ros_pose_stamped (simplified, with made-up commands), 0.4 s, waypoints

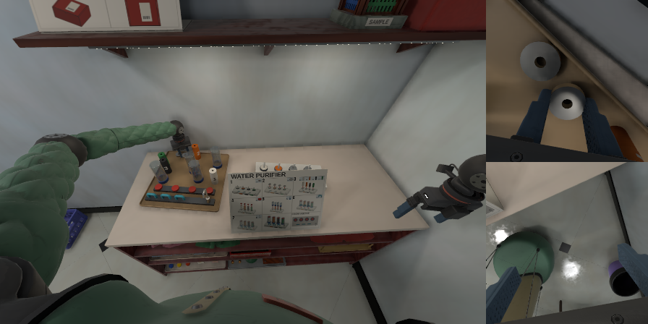R 438 -500 316, 0 0 -100, 0 -100 0, 110. L 883 480 28, 0 0 -100, 54 -84 0, 36. Base. Head 7 47. Camera 141 8 819, 67 8 -74, 12 -99 0
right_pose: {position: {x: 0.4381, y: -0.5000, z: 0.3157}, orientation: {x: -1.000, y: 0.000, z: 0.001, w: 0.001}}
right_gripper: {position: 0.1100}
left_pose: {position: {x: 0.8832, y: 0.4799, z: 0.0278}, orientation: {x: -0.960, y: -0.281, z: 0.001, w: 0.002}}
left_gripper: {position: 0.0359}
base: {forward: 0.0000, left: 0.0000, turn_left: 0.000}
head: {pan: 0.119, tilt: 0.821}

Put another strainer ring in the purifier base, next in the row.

right_pose: {position: {x: 0.4373, y: -0.4996, z: 0.3163}, orientation: {x: -1.000, y: 0.000, z: 0.001, w: 0.000}}
left_pose: {position: {x: 0.8763, y: 0.4579, z: 0.1362}, orientation: {x: -0.965, y: -0.262, z: -0.001, w: -0.001}}
left_gripper: {position: 0.0259}
base: {forward: 0.0001, left: 0.0000, turn_left: 0.000}
